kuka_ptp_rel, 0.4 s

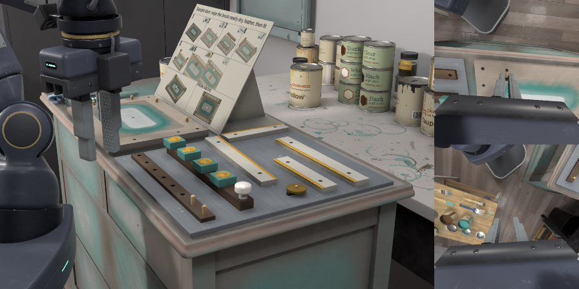R joints -12 2 13 91 -19 96 55, 352 -184 237, 0 0 -100, 50 86 0, 26. L joints 21 -27 -28 124 -28 67 -5, 136 441 70, 0 0 -100, -58 81 0, 6. Torso joints 572. Base. Camera 587 -814 480, -14 93 -35, 99 14 -1

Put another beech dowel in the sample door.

L: PTP_REL {A1 -0.01, A2 1.20, A3 -1.85, A4 1.68, A5 -0.40, A6 -3.28, A7 -0.38}
L: GRIP(0.3)
